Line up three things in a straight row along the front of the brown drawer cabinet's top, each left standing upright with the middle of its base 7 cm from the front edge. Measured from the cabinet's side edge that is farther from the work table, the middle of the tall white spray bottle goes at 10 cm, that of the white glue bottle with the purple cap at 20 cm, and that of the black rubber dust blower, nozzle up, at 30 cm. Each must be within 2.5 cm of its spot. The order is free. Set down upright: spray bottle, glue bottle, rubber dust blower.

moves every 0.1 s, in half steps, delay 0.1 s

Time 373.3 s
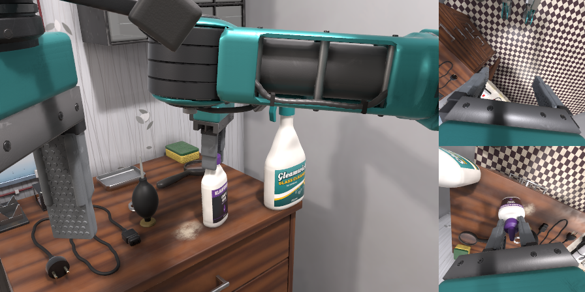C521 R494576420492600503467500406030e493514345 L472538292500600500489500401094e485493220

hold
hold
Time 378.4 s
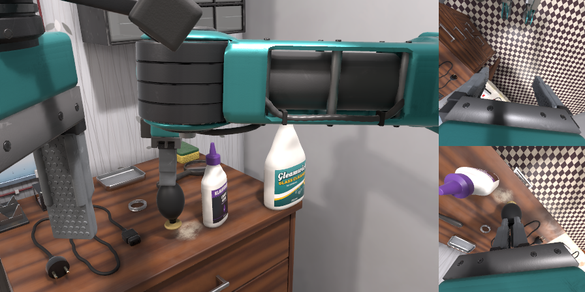C521 R474579404491600500506500400012e492518332 L472538292500600500489500401094e485493220

hold
hold
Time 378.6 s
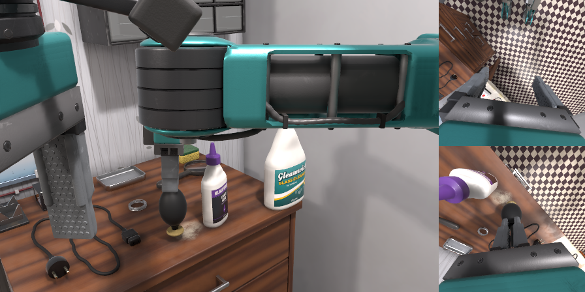C521 R475581404491600499506500400012e492518332 L472538292500600500489500401094e485493220

hold
R500508500
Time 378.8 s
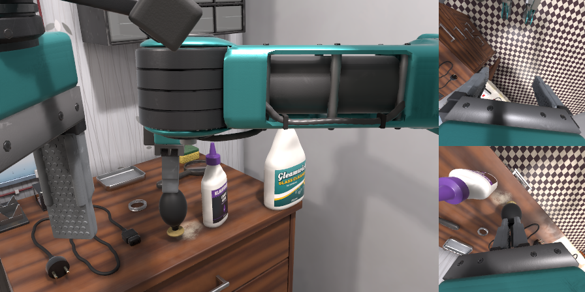C521 R475580404491600499506500400012e492518332 L472538292500600500489500401094e485493220

R500516500
R500518500
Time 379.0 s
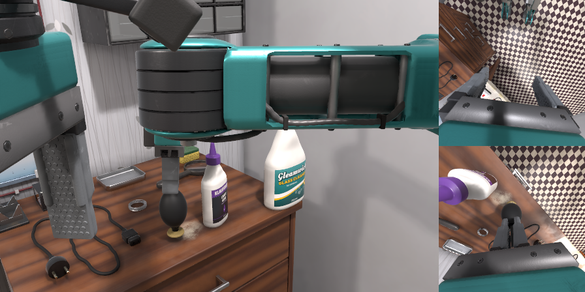C521 R475582404491600499506500400012e492519332 L472538292500600500489500401094e485493220

R500516500
R500510500
